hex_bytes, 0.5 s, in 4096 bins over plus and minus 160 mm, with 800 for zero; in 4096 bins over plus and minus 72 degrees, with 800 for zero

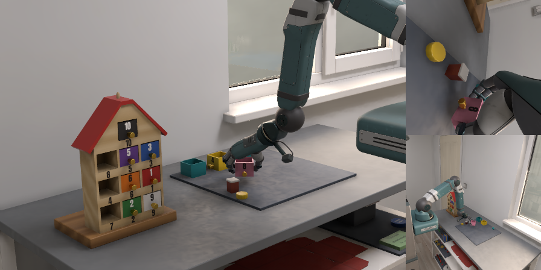R 101 582 1790, 1 78 63, -100 0 1, 47, tips 16 15 124, 21 78 125, 4 78 125. Base. Camera 638, -1 26 97, 100 3 0

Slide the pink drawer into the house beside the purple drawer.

A409992797387FB70DA99800800800800800800800800800800800800
